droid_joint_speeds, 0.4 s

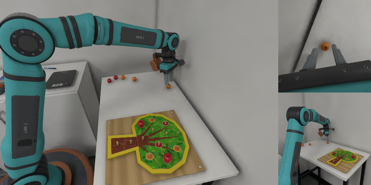R joints 6 19 87 -7 72 -104, 841 -107 49, 2 -12 -99, -98 -18 0, 40. Base. Camera 299 -536 483, 48 64 -60, 78 -62 -4

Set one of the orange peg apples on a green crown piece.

[0.00, 0.02, 0.07, 0.00, -0.10, 0.01, 0.63, 0.000, 0.000, 0.000]
